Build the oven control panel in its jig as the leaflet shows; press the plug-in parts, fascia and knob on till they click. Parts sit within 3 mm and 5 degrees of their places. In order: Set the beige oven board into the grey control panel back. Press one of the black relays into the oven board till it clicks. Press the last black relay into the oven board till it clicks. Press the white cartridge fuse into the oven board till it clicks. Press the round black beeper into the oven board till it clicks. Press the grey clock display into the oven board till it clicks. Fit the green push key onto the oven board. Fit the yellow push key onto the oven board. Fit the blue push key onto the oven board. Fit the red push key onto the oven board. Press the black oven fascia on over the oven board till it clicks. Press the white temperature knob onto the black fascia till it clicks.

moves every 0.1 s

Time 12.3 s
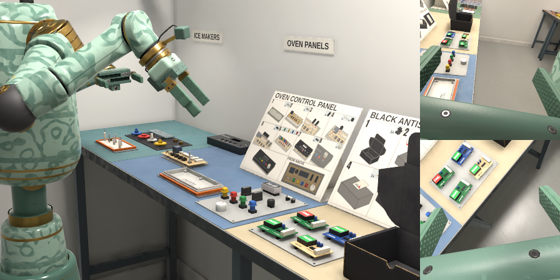C513 R497547550567574492486502401110e404542524 L430553710549507413413508452110e336575752

L500500500500500500460
L503500503501500500460
L509502507501500501467
L519505515506499504500
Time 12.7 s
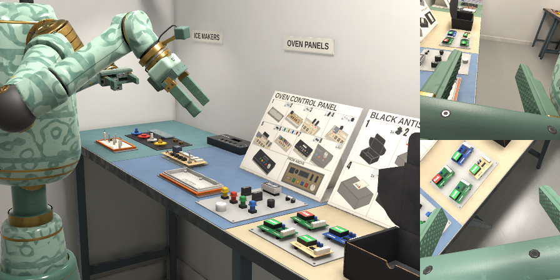C513 R497547550567574492486502401110e404542524 L433554712549509413413507452065e338574753

L530510524514499509500
L538513531521498514500
L541514535524498516500
L542515537526497517500
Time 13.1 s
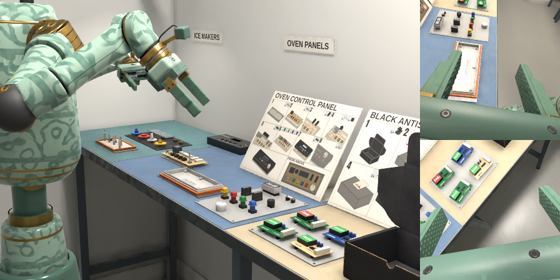C513 R497547550567574492486502401110e404542524 L449559725545542422412505452065e353562763

L542514538526497517500
L541514539527497518500
L541513539527497518500
L539512538525497517500
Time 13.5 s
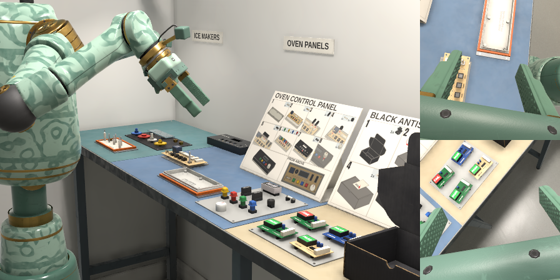C513 R497547550567574492486502401110e404542524 L466565741533577445414501450065e375543767

L537511536523497515500
L530508530518498511500
L521504520510499506500
R499499500 L511502510
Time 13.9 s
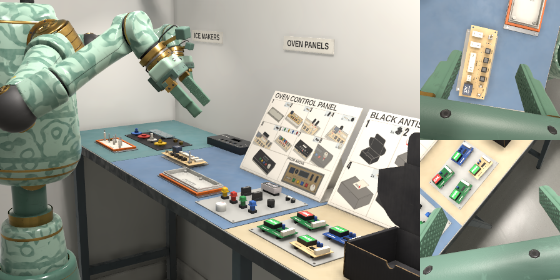C513 R497547550567574492486502401110e404542524 L477568752523590462415499448065e394528760

L504501503502500500500
hold
hold
hold
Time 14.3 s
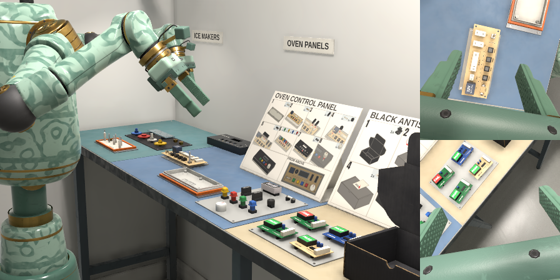C513 R497547550567574492486502401110e404542524 L478568753523590463415500448065e395527759

R500501500 L500502500
R500505500e499503500 L500506500e500506501
R500511500e498507500 L500512500e500510503
R500516500e498512500 L500517500e499514505
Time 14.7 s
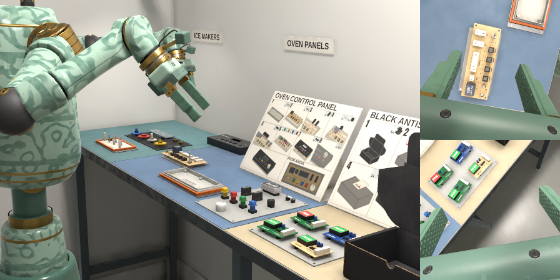C513 R497550550567574492486502401110e404544524 L478572753523590463415500448065e395530759

R500520501e497516501 L500520500e499517506
R500525500e496519502 L500525500e499520506
R499525500e496520502 L500525501e499521506
R499523500e497520502 L500524500e500521506
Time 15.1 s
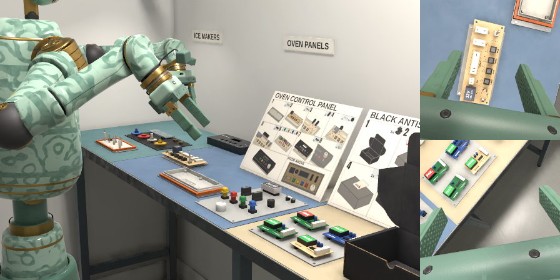C513 R497560550567574492486502401110e402551525 L478582753523590463415500448065e395538762

R500521500e498519502 L500521500e500520506
R500520500e499517502 L500520500e500520506
R500520500e499518502 L499520501e500520507
R499522500e498519503 L499522500e500521507
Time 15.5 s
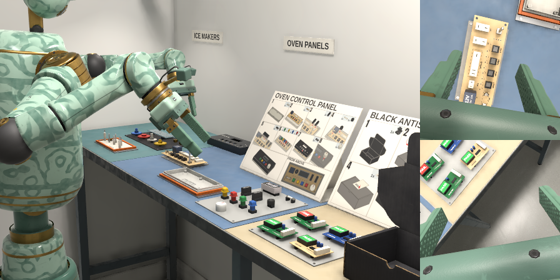C513 R497569550567574492486502401110e401559526 L478591753522590463415500448065e394546764

R500521501e498518503 L500520500e500520507
R500521500e498518503 L500521500e500521506
R500518500500500501500e499516503 L500519500e500519506
R499518500e499516503 L500518500e501518506
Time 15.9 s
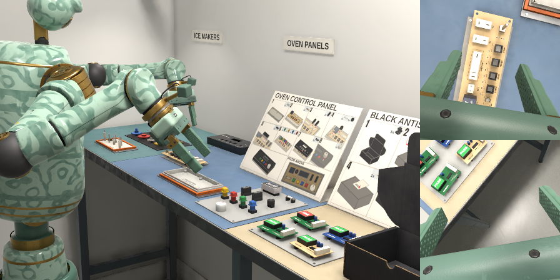C513 R497577550567574492486502401110e400566527 L478599753523590463415500448065e394555767

R499518500e498516503 L500517500e500519507
R500519500e496517504 L499519500e500521507
R500517500e497516504 L499518500e500519507
R499518500e496516504 L500518500e501518507
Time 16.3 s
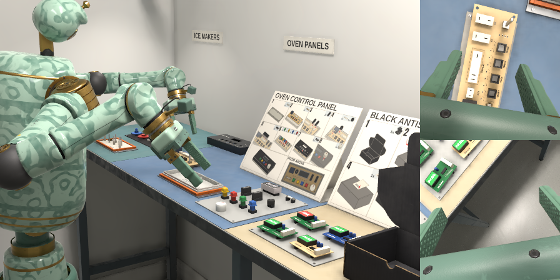C513 R497585550567574492486502401110e399573529 L478608753523590463415500448065e394563770

R499520499e495517505 L500520500e501520507
R500520500e496516505 L500520500e501520507
R500519500e496515505 L500518500e500519507
R499518500e495514505 L499517500e500518508
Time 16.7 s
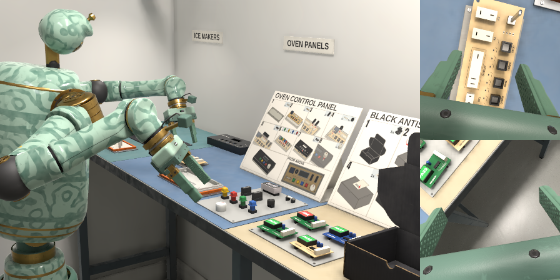C513 R497594550567574492486502401110e397580531 L478616753523590463415500448065e394571773

R499518500e495514506 L499518500e500519508
R499518500e494513506 L499517500e500518508
R500514499500500499500e494509506 L500512500e500516508
R499508499e494503504 L499506500e500510507
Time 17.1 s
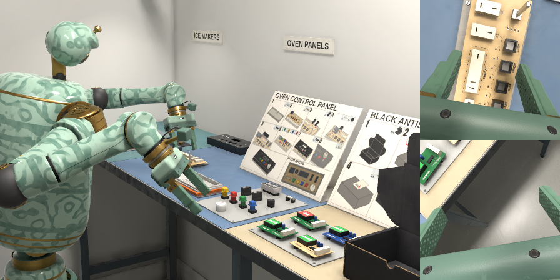C513 R497600550567574492486502401110e395585533 L478622753523590463415500448065e394578776

Re496498502
hold
hold
hold
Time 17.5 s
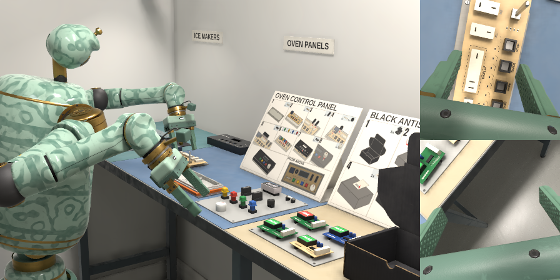C513 R497601550567574492486502401110e394584534 L478622753523590463415500448065e394579777

L500501500
L499500501
L496497504
L493495508
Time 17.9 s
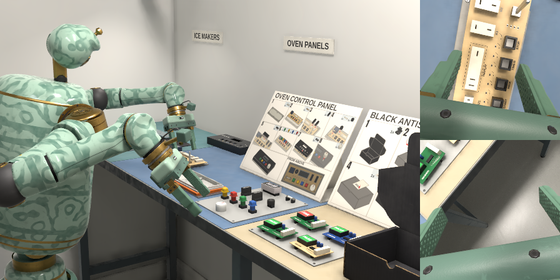C513 R497601550567574492486502401110e394584534 L477621754522590463415500448065e394579777

L491497510
L491500509
L494501506500499500500
hold
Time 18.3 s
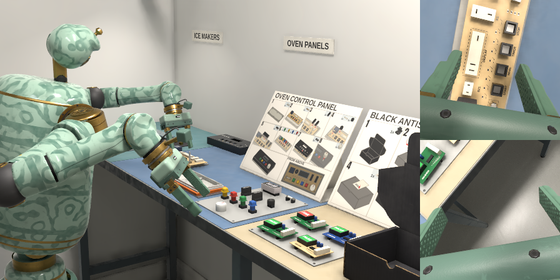C513 R497601550567574492486502401110e394584534 L474621757523590463415500447065e390578779

hold
hold
L500502500
L500506500
L500511500
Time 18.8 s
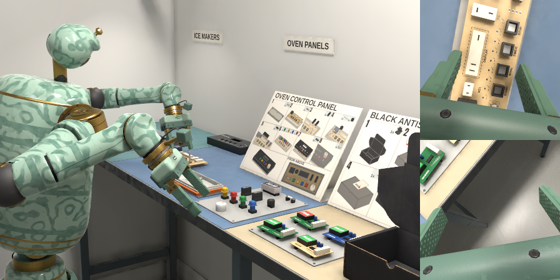C513 R497601550567574492486502401110e394584534 L474623757523590463415500447065e390579779

L500513499500501500500
L500512499
L500508500
hold
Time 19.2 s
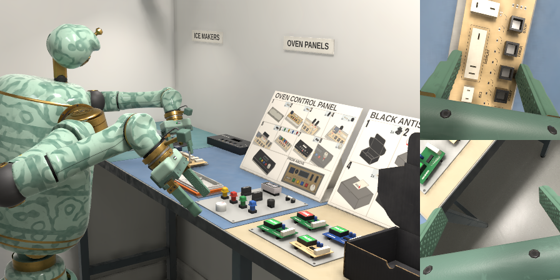C513 R497601550567574492486502401110e394584534 L474627757523590463415500448065e390581779

L499501500
L499500499500500500479
hold
hold
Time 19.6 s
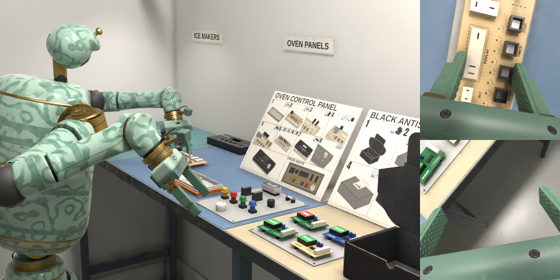C513 R497601550567574492486502401110e394584534 L474627757523590463415500448055e390581779

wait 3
L500493500
L500486498
L501481486
L502482471
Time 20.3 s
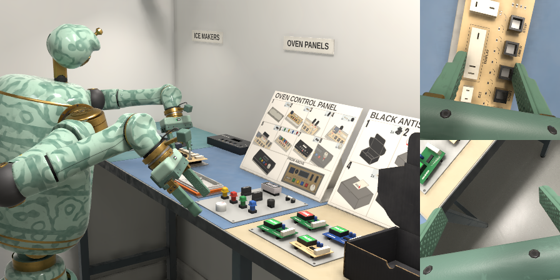C513 R497601550567574492486502401110e394584534 L474623755523590463415500447055e391579779

L503489458
L504497451
L504502447500500499500
L504503446
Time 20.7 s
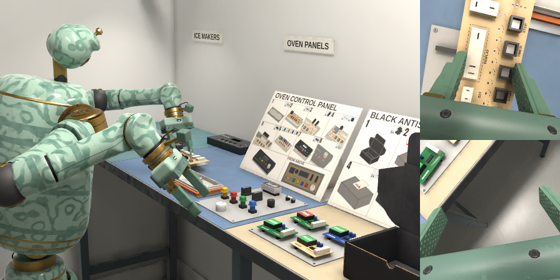C513 R497601550567574492486502401110e394584534 L476621738522590463415500447055e395580776

L504503446
L504503447
L504502447
L504502447
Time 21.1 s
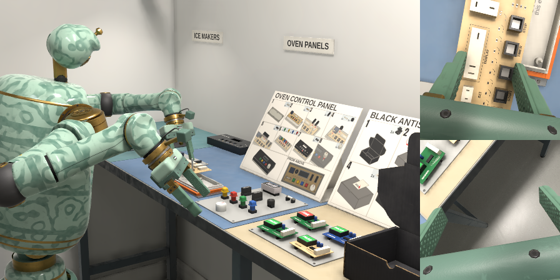C513 R497601550567574492486502401110e394584534 L478623713523590463415500447055e404583770

L504502447
L504503447
L504502450
L503502454
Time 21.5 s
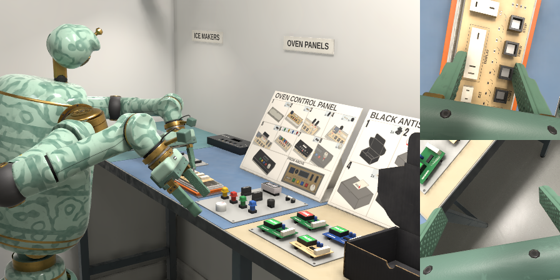C513 R497601550567574492486502401110e394584534 L479624691522590463415500448055e415584760

L502501466
L501500479
L500499491
hold
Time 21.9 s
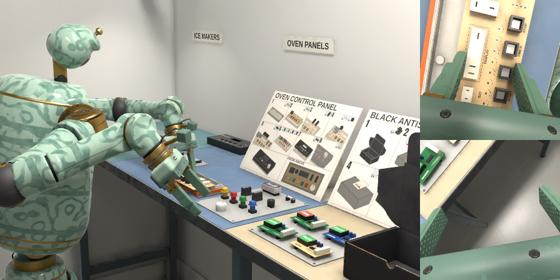C513 R497601550567574492486502401110e394584534 L480625681522590463415500448055e420585754

hold
L500499500
hold
L500496501
L501493504
L505494511
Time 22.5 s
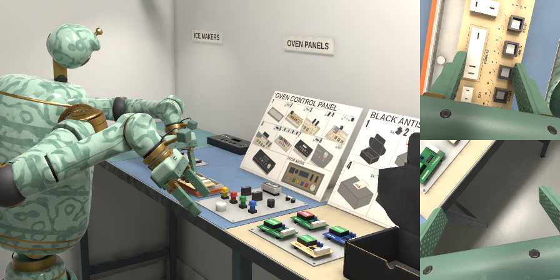C513 R497601550567574492486502401110e394584534 L480623682523590463415500448055e420584754

L508498517
L507499516e497502504
L505499511
L502499505
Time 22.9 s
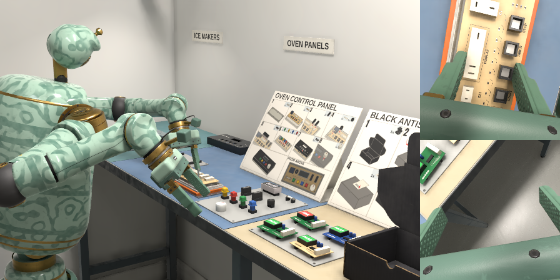C513 R497601550567574492486502401110e394584534 L483623688523590463415500448055e418584756

hold
hold
hold
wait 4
L499501500
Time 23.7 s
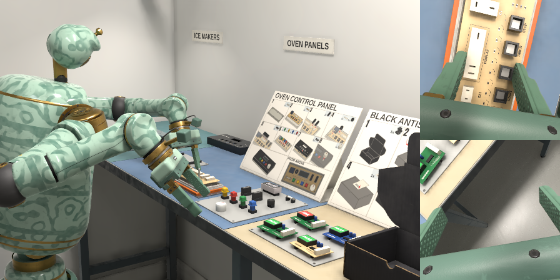C513 R497601550567574492486502401110e394584534 L484623688523590463415500448055e418584756

L499503500
L500505500
L500507500
L499508500
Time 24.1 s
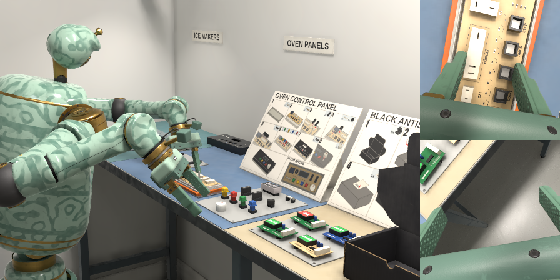C513 R497601550567574492486502401110e394584534 L484625688523590463415500448055e418585756

L499507500
hold
hold
hold
L500501500501500500510
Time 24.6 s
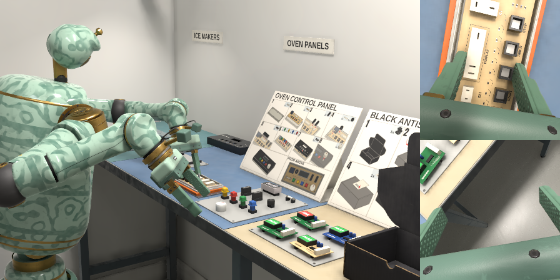C513 R497601550567574492486502401110e394584534 L484627688522590463415500448055e418586756

L500501500501500500505
L499501499500500500500
hold
L499497500
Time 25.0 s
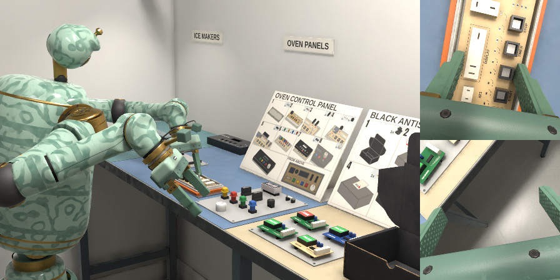C513 R497601550567574492486502401110e394584534 L484627688523590463415500448059e418586756

L499489499
L498475500
L497461502
L488459511500499500500
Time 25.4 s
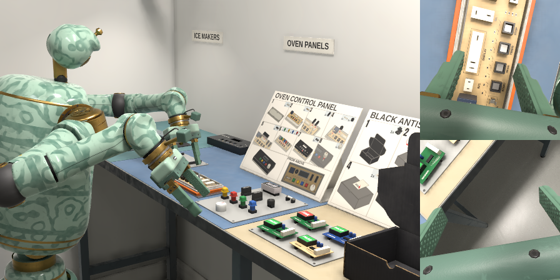C513 R497601550567574492486502401110e394584534 L483616689523590463415500448060e418581756

L475467523500498500500
L464478533500498500540
L459484537500498500540
L457488537500499501540
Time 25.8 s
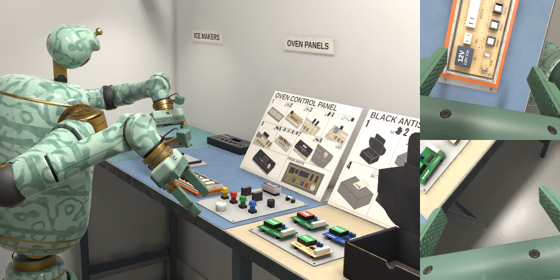C513 R497601550567574492486502401110e394584534 L468607702525590464416501445105e407575769

L457489537500499501514
L457490538500498501500e453499528
L457490539500498501500e451499524
L457490539500498501500
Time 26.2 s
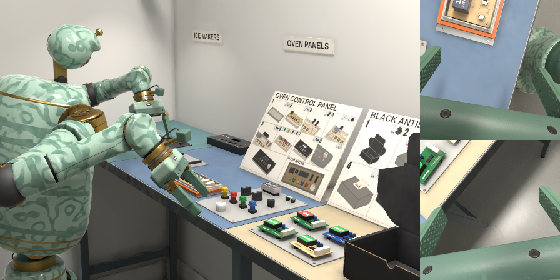C513 R497601550567574492486502401110e394584534 L450602718525590465418501443110e388575781

L457489538
L457490537501499501500
L459491536501498501500
L466492530
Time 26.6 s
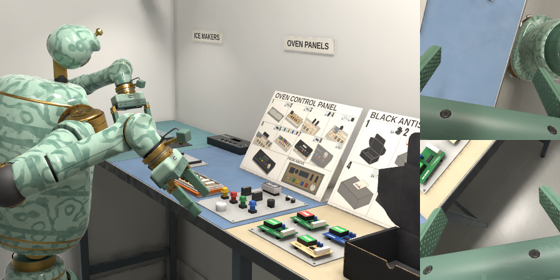C513 R497601550567574492486502401110e394584534 L434598732526590466419501441110e364572787

L476494521
L486497512
hold
L498500501500500501500
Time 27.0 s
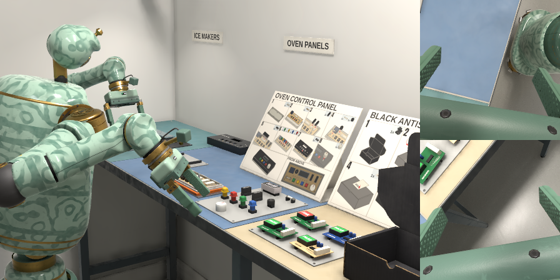C513 R497601550567574492486502401110e394584534 L429597737526591466419501441110e355572787

L500500500
hold
B501503497
B504511489
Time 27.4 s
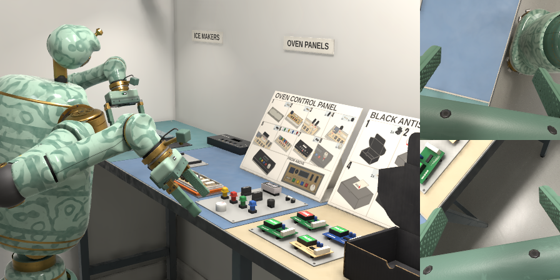C513 R496601550567574492486502401110e394584534 L429597737525591466419500441110e355572787

B509524477
B514536465
B519546454
B523554446
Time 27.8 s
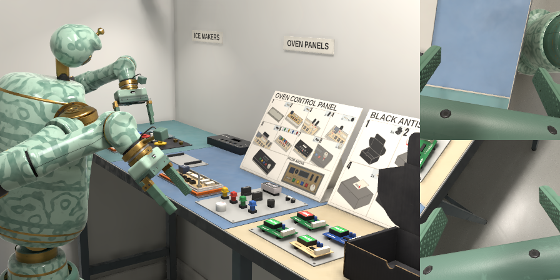C513 R485601553566574486477502403110e381584546 L435597745522591464414501449110e366572802

B525558442
B526560440
B525559441
B523556444
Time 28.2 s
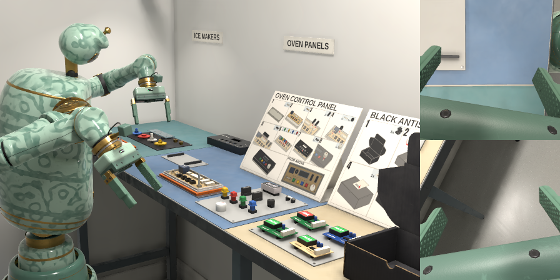C513 R462601562562574473459502409110e361584572 L449597760515591461406500466110e390572826

B520550450
B517541460
B512530471
B507517484
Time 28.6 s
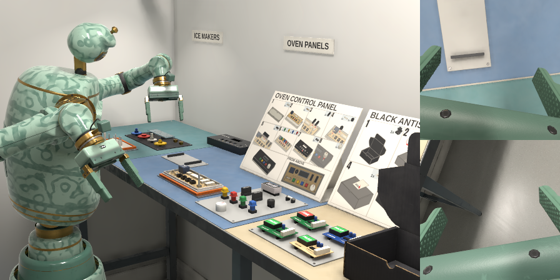C513 R450600569559574467449502414110e350584592 L459597768510591459403500476110e409572841

hold
hold
hold
hold
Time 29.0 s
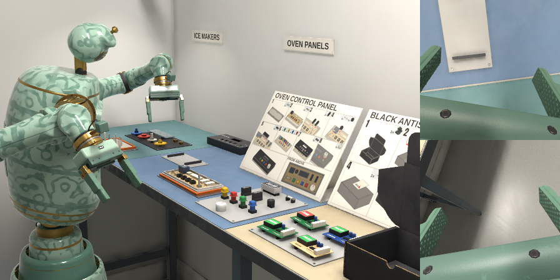C513 R450601569559574467449502414110e349584594 L459597768510591459403500477110e411572842

hold
hold
R502500500500500499500
R505500500501501497500
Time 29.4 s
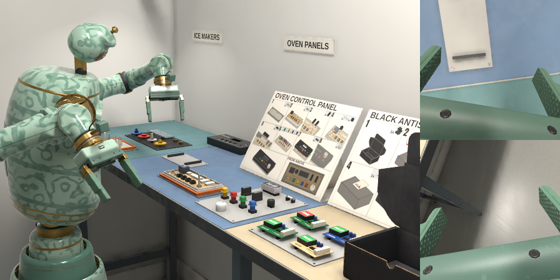C513 R450601569560573467449502414110e349585594 L459597768510591459403500477110e410572842

R510501501502502495500
R514502501504503493500e507504496
R518502502505504491500e508505495
R523501504505504489500e510509494
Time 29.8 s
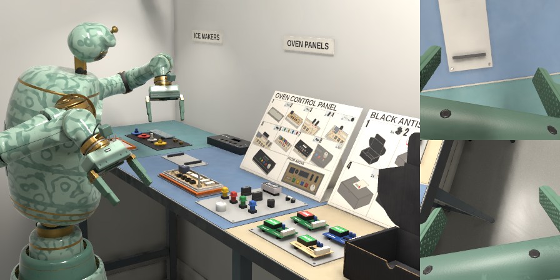C513 R457601570566568468446513417110e351587592 L459597768510591459403500477110e410571842

R528500506506504486500e511513494
R531499508508504484500e512513494
R535497512509503482500e515513492
R538495516510502481500e518515492 Le500500500
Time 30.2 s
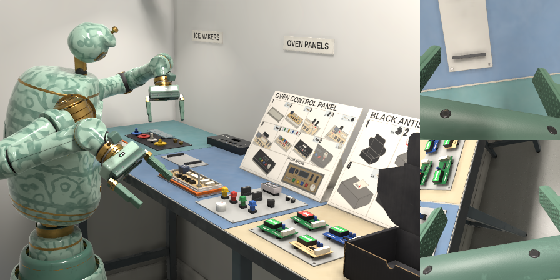C513 R469601573577557471446532422110e357592589 L459597768510591459403500477110e410572842

R541493521512500479500e521515492
R542490526513498478500e521515492
R543487533514496477500e526517492
R542483542515493477500e527517492
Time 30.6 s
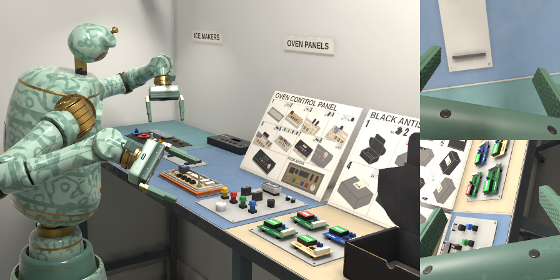C513 R489597586593532483465563430110e366598586 L459597768510591459403500477110e411572842

R540479551517489476500e529513492
R535476559518484476500e530510492
R529473568518479478500e531510492
R520471576517475479500e533508493
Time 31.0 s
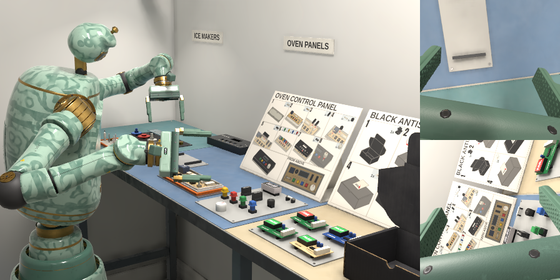C513 R502587611599502511504584446110e379603582 L459597768510591459403500477110e411572842

R510467584516470480500e536508494
R497463589513464480500e538507496
R485459590508461480500e541506497
R472459585503460480500e542503498
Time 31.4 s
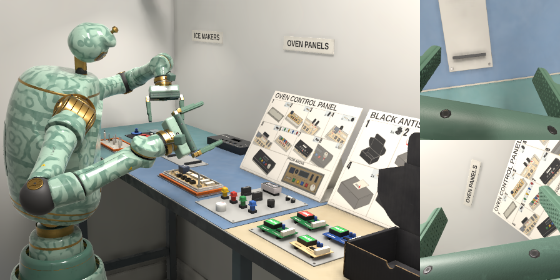C513 R502574643583475550544585470110e395607580 L459597768510591459403500477110e410571842

R463462575497462481500e541501499
R458469564492464482500e540498501
R455479557487466483500e539494501
R454490549483469484500e537491501
